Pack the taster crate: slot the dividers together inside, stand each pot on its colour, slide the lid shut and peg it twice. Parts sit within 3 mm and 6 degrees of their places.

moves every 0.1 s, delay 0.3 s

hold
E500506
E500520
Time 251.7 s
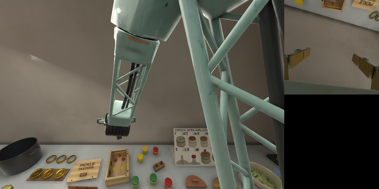C520 R452602398474551582403487477176e512457283 E500520

E500530
E500527
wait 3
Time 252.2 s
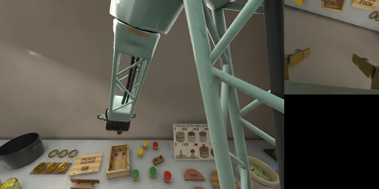C523 R452600398474551582403487477176e512455284 E500523

hold
hold
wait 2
B500496504
B500488512
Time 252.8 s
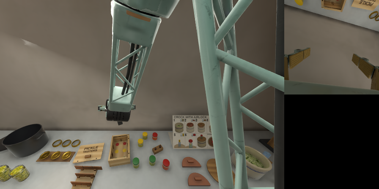C526 R452599399474551582403487477176e512454284 E500527

B500477523
B500466533
B499457543
B497449551
B494442558
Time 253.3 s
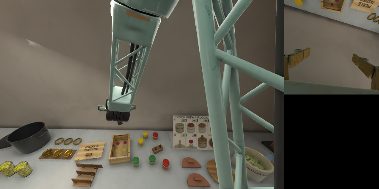C526 R452599399474551582403488477176e512454284 E500527

B491436563
B488432566
B485431568
B481432569
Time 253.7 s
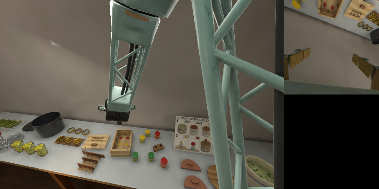C526 R452599399475551582403488478176e512454284 E500527

B479435567
B477440563
B476446558
B477453551
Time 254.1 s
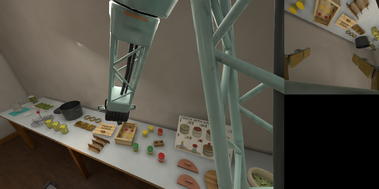C526 R452599399475551582403488478176e512454284 E500527

B479462544
B482471534
B487480525
B493489514
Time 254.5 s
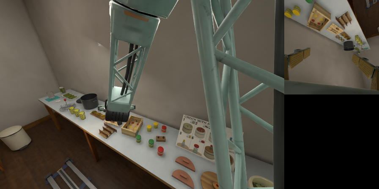C526 R452599399475551583403488478176e512454284 E500527

hold
hold
hold
hold
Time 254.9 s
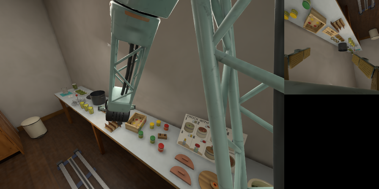C526 R452599399474551582403488477176e512454284 E500527

hold
hold
R498504503500500499460
R496510508499500499460
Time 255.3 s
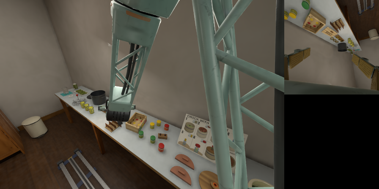C526 R452599399474551582403487477176e512454284 E500527

R492520517497499497460
R489528525495497495460
R486535530493495492460
R485538533491494491460
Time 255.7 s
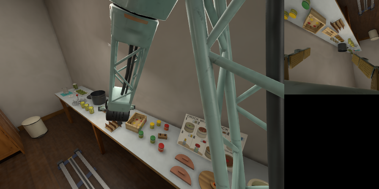C526 R451601400474552582403488477171e511455286 E500527

R484538534491492491460
R484538535491491492460
R483538535491490492460
R483537535492490493460
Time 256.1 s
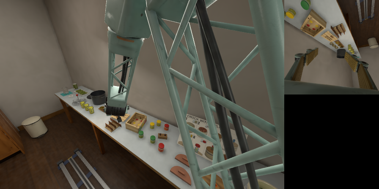C526 R446614412476561575404496473114e504462299 E500527

R483538535492489494461
R484538535492489494500
R484537535493488494500
R483537535493488495500
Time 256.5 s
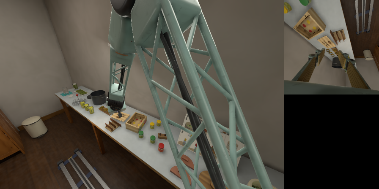C526 R439630427475573563408503461056e498472316 E500527

R483537534493488496500
R482536533494488497500
R479535532495487497500
R481538532495486498500
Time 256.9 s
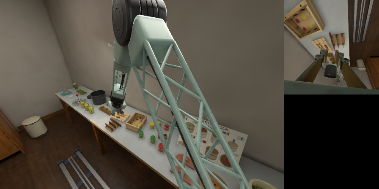C526 R433647441473582550416505446032e494486334 E500527

R483539530495486498500
R485538526495487499500
R488532519497490500500
R492527514499493501500
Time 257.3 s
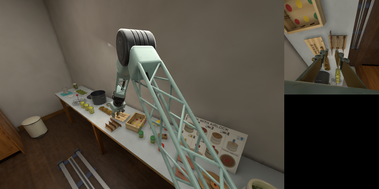C526 R427663454470588536428504431032e491503351 E500527

R494519508
R496512505500499501500
R498505502
hold
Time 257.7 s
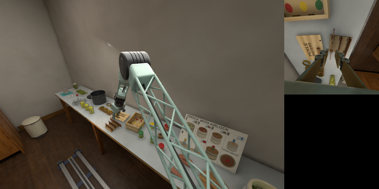C526 R423677462468591526439501421032e488519364 E500527

hold
hold
hold
R499506500
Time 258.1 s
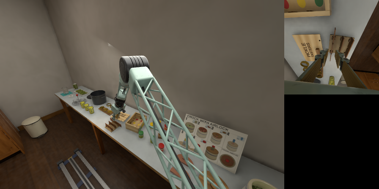C526 R422681464467591525440500420032e488523366 E500527

R499513501
R499521501
R499523500
R500518500
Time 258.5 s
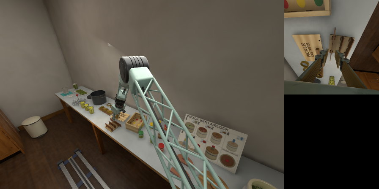C526 R422682464467591525439500420032e487523366 E500527

R500513500
R500505500
hold
R500500500501500500500
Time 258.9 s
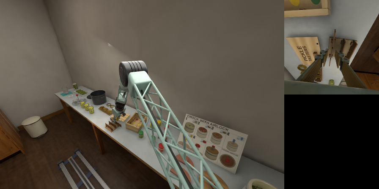C526 R422691464467591525440500420032e486529368 E500527

R500500500501500500468
R500500500
hold
hold
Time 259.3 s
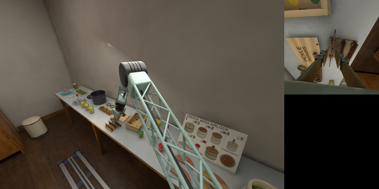C526 R421691464467591526440501420032e486529369 E500527

hold
hold
hold
hold
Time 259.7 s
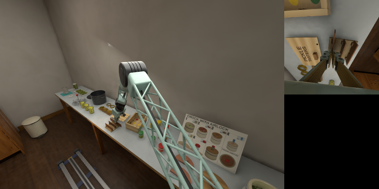C526 R421691464467591526439501420003e486529369 E500527

R500493500
R500485500
R501474500500502501500
R502469500500504502500
R507467499501509505500
R512468500502514507500
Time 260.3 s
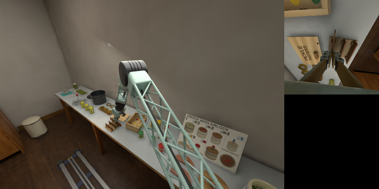C526 R421688464466590527439501420003e486527368 E500527

R519474500503517507500
R524481500502518506500
R528487499501519504500
R530491499501520502500
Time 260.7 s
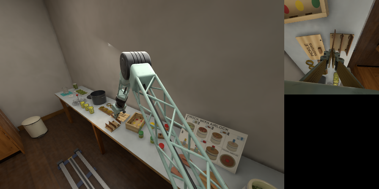C526 R424675464464587533430498429003e490517362 E500527

R531494498501521501500
R533498497501521500500
R534501497501520499500
R533502498501520498500
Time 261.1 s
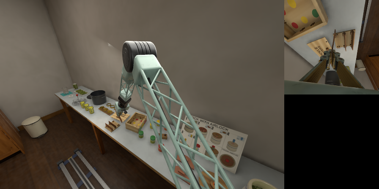C526 R434668464468584544414494449003e494508358 E500527

R535506493499521497500
R531499500499521496500
R533503498498523497500
R535505494496522496500
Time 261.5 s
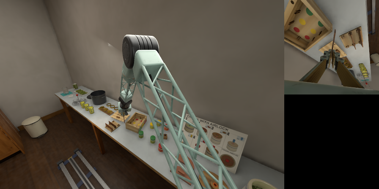C526 R448668463481583552403493476003e495504355 E500527

R531501499497521497500
R529502499496521498500
R528504499495520499500
R527504500495519499500
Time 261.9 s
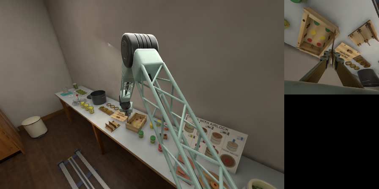C526 R461668463499585553400496505003e494503353 E500527

R525504500495517500500
R522505500495515500500
R517505500496509500500
R512505500498505500500
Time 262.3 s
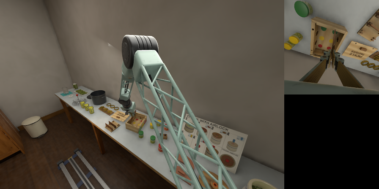C526 R473669462513588545405498532003e495504355 E500527

R506502500
hold
R500500501500500499500
hold
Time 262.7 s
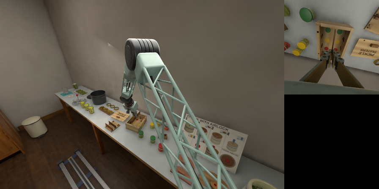C526 R481671462519591537411500546003e497507358 E500527

hold
R500499500
hold
hold
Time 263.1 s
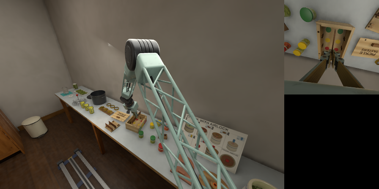C526 R481671462520591537411500547003e497507358 E500527

hold
R499505500
R499512500
R499521500
R499527500
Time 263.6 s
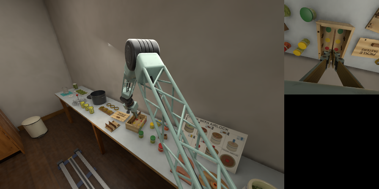C526 R481671462520591538411500547003e497507358 E500527

R499530500
R500530500
R500526500
R500523500
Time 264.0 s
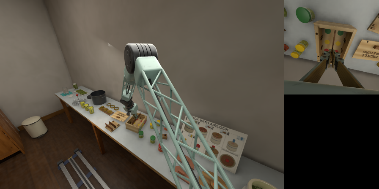C526 R481678462520591537412500547003e495512361 E500527

R500517500
R500511500
R500505500
hold
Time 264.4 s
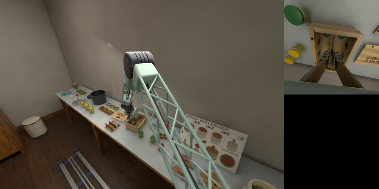C526 R481690462520591537412500547003e493519365 E500527

hold
R500500500500500500510
hold
hold
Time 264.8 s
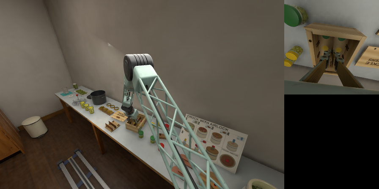C526 R481692462520590538412500547003e492521367 E500527

hold
R500500500
hold
R500497500
R500491500
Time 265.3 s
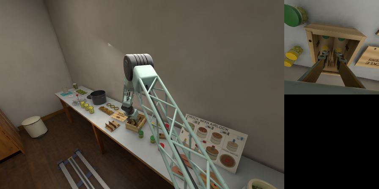C526 R481692462520590538412500547016e492521367 E500527

R500481500
R500471500
R494468499499503502500
R485472499498508505500
R478481499498513507500
